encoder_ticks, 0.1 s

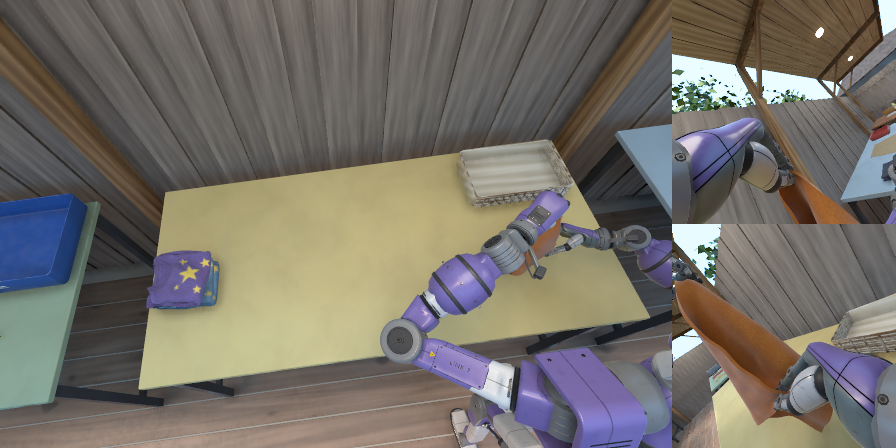R joints 55 47 -42 101 120 -43 7, 456 -40 953, -40 86 -31, 91 42 2, 0, tips 15 39 125, 21 53 127, 1 51 125, -12 47 122. L joints 81 58 -45 132 55 -23 29, 479 27 1182, 47 -66 -58, -35 47 -81, 0, tips 16 -39 125, 21 -50 125, 4 -53 126, -12 -47 121. Torso joints 429. Base. Camera 78 571 1943, 49 -1 -87, -12 -99 -6
2669,2578,1576,3194,3411,1553,2123,0,15,39,125,21,53,127,1,51,125,-12,47,122,2972,2707,1533,3547,2674,1781,2374,0,16,-39,125,21,-50,125,4,-53,126,-12,-47,121,429,0,0,2048

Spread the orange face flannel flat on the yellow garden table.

2702,2632,1555,3236,3368,1596,2143,0,19,77,106,19,29,115,4,41,120,-12,47,122,2979,2716,1538,3542,2681,1759,2387,0,20,-75,106,19,-29,115,5,-42,120,-12,-46,121,429,0,0,2048
